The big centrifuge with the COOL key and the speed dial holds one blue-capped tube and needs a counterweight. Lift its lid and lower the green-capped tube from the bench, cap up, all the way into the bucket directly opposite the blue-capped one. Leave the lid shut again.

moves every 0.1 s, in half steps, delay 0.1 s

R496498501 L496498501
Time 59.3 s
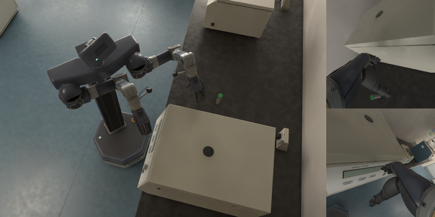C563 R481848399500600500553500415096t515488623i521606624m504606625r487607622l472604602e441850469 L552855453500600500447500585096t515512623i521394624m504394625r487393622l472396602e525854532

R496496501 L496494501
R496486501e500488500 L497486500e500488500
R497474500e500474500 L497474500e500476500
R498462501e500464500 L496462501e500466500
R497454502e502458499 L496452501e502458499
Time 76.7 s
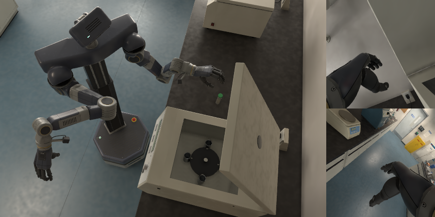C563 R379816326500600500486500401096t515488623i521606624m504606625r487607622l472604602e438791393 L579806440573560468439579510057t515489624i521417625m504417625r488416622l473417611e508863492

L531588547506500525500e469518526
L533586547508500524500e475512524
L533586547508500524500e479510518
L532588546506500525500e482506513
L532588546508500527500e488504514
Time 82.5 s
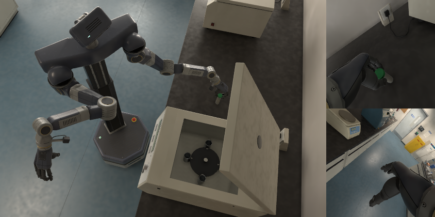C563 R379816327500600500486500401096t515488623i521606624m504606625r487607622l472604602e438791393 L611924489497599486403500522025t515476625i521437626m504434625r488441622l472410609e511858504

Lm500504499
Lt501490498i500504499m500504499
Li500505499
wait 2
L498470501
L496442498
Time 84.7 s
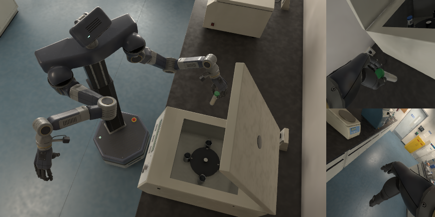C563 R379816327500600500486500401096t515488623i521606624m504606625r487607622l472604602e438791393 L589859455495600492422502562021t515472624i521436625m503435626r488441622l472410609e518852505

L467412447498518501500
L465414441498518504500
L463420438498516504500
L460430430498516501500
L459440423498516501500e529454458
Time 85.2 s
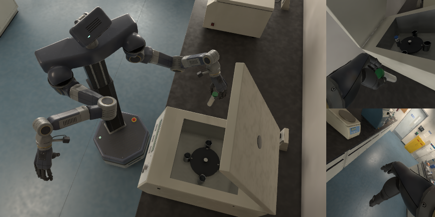C563 R379816327500600500486500401096t515488623i521606624m504606625r487607622l472604602e438791393 L580835439492599492434501575021t515472624i521436625m503435626r488441622l472410609e529839497

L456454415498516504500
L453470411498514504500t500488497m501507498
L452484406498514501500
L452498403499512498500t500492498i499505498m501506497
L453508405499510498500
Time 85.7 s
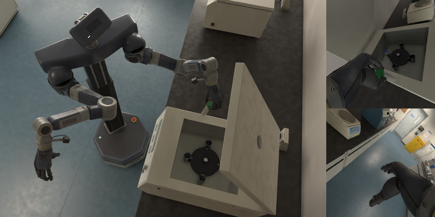C563 R379816327500600500486500401096t515488623i521606624m504606625r487607622l472604602e438791393 L568822414488599492447500585021t515472624i521436625m504435626r488441622l472410609e534830483

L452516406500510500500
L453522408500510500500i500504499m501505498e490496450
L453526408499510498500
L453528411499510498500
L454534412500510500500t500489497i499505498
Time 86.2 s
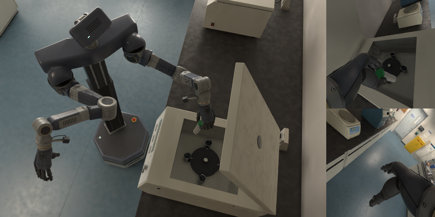C563 R379816326500600500486500401096t515488623i521606624m504606625r487607622l472604602e438791393 L557827390488599494455500589022t515473624i521437625m504436625r488441622l472410609e531829468

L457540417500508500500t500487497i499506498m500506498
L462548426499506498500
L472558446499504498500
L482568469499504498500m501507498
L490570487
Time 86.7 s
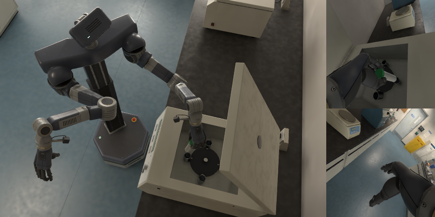C563 R379816326500600500486500401096t515488623i521606624m504606625r487607622l472604602e438791393 L546838367488599495462500592021t515472624i521437625m504436625r488441622l472410609e525832457

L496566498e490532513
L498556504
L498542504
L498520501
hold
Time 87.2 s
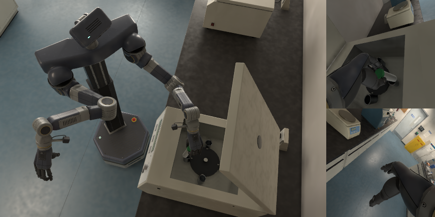C563 R379816327500600500486500401096t515488623i521606624m504606625r487607622l472604602e438791393 L544857364488599495463501593021t515472624i521437625m504436626r488441622l472410609e522840459

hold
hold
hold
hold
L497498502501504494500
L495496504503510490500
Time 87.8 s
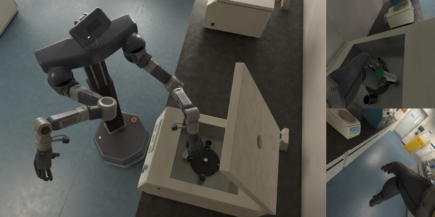C563 R379816326500600500486500401096t515488623i521606624m504606625r487607622l472604602e438791393 L544858364488599495463501593021t515472624i521437625m504436626r488441622l472410609e522840460

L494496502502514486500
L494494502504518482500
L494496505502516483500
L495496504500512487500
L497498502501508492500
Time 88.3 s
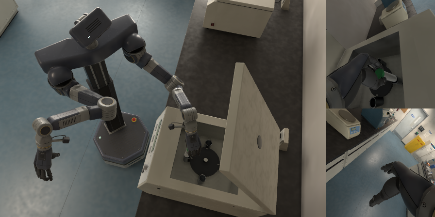C563 R379816326500600500486500401096t515488623i521606624m504606625r487607622l472604602e438791393 L544857365501600498475502597021t515472624i521437625m504436626r488441622l472410609e522840460

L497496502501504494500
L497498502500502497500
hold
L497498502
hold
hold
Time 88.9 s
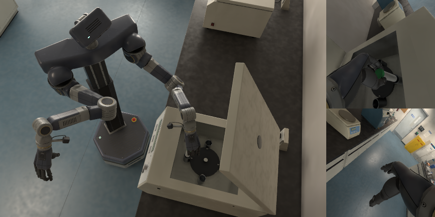C563 R379816326500600500486500401096t515488623i521606624m504606625r487607622l472604602e438791393 L544857365505600498480503598021t515472624i521437625m504436626r488441622l472410609e523840460

Lt502487497m500508497
L498502501502500499500
L498512501
L496518501500500497500
L497522502
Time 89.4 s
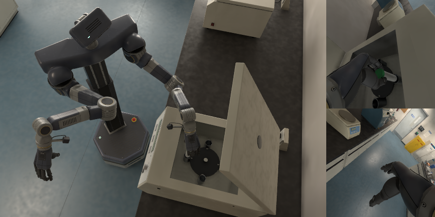C563 R379816326500600500486500401096t515488623i521606624m504606625r487607622l472604602e438791393 L544859365506600499479502598021t516472624i521437625m504436625r488441622l472410609e522840460

L497524502
L498530501t499487497
L498536501
L498544504
L498544504
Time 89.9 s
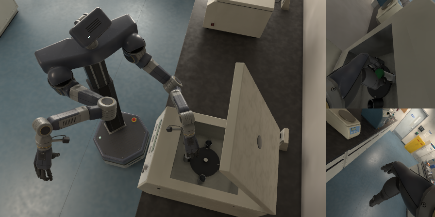C563 R379816326500600500486500401096t515488623i521606624m504606625r487607622l472604602e438791393 L544868364507600499479502598021t515473625i521437625m503436625r488441622l472410609e520844462

L497542502
L498536501e495506504
L497528502
L500516503
hold
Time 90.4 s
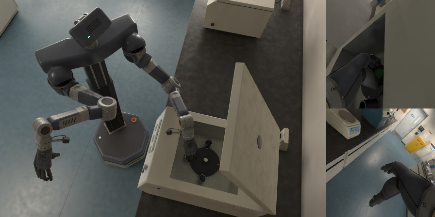C563 R379816326500600500486500401096t515488623i521606624m504606625r487607622l472604602e438791393 L544877365507600499479502598021t515473625i521437625m503436625r488441622l472410609e518848464

L497502502
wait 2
Lt500494498i500503499m501504498
Lt501500500i500500501m500501500
Lt500501500i500498500m500499500r500498500l500499499
Lt500502500i500497500m500497500r500497500l500497499
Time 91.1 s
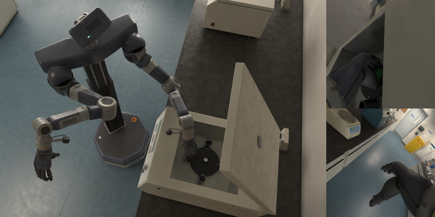C563 R379816326500600500486500401096t515488623i521606624m504606625r487607622l472604602e438791393 L544878365507600499479503598023t515474624i521436625m503436625r488441622l472410609e518848464

Lt500503500i500496500m500496500r500495500
Lt500508500i500492500m500491500r500490500l500495498
Lt500510500i500489500m500488500r500485500l500492496
Li500491500r500487500
Lr500491500l500496498
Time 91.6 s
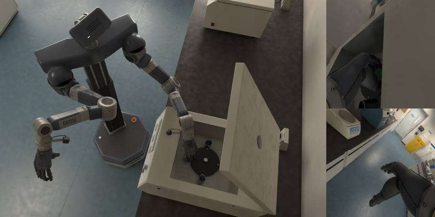C563 R379816326500600500486500401096t515488623i521606624m504606625r487607622l472604602e438791393 L544878365507600499479502598044t515483625i521425625m503424625r488426622l473405607e518849464

Li500498501l499499500
Li500499500l499501501
Li500499500l500502501
Ll500504502
Ll500504501
hold
Ll499503500
Ll499504500
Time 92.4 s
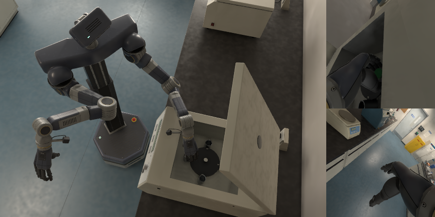C563 R379816326500600500486500401096t515488623i521606624m504606625r487607622l472604602e438791393 L544878365507600499479502598050t515486624i521421625m503421625r488421622l472411609e518848464

L498488501t500508500i500491500m501491500r500491500l500498500
L498468501t500517500i500483500m501483500r500484500l501489497
L497448502t500519500i500480500m500478500r500479500l500484494
L497436502t500517499i500486500m500482500l501490495
L497422502t500511498r500491499l500494496
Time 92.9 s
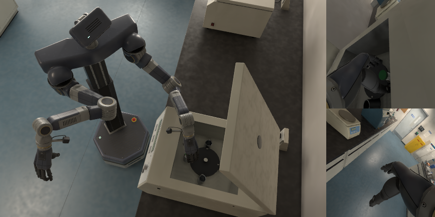C563 R379816326500600500486500401096t515488623i521606624m504606625r487607622l472604602e438791393 L544872365507600499479503598082t515501625i521404626m504404626r488404622l472402606e519846463

L498406501i500495499r500494499
L501396504499500498500e526448481
L505394506495496496500r500498500e525448486
L510396513490490493500
L513396520483484488500
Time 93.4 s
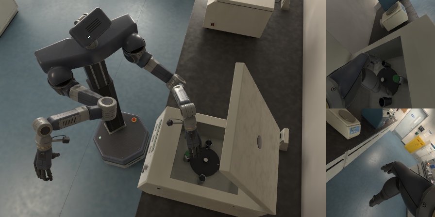C563 R379816326500600500486500401096t515488623i521606624m504606625r487607622l472604602e438791393 L544847365508600497478505598096t515512623i521396625m504394626r488393621l473399604e525835459

L504398529481480484500
L489400536480478483500
L476404538480478480500e513480508
L463406538483480478500
L465406537484482479500
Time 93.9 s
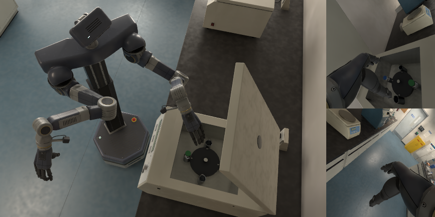C563 R379816327500600500486500401096t515488623i521606624m504606625r487607622l472604602e438791393 L545819372525595482463526589096t515512623i521396625m504394626r488393621l473399604e529830462

L473402530480484480500
L485400524480484480500
L500398520478482481500e510452490
L512398516476484481500e510452497
L520400513476484481500
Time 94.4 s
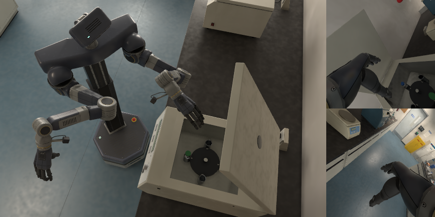C563 R379816326500600500486500401096t515488623i521606624m504606625r487607622l472604602e438791393 L541789379548582470456552573096t515512623i521396625m504394626r488393622l473399604e531820459

L524402509474484482500
L528402507474486482500
L532404503474486482500e502466493
L535404503472486483500e502464496
L537406502474486485500e500466493
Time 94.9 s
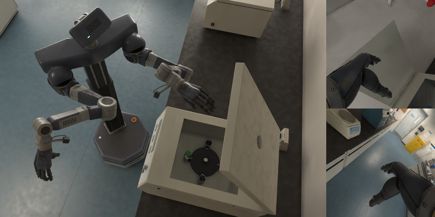C563 R379816327500600500486500401096t515488623i521606624m504606625r487607622l472604602e438791393 L550762380565564460458575551096t515512623i521396625m504394626r488393622l473399604e533809458

L540406503474486485500e498464491
L543410500474486485500e497468492
L545410496474486482500e494468489
L550430493476488485500e493480488
L559454485482490489500e493488488
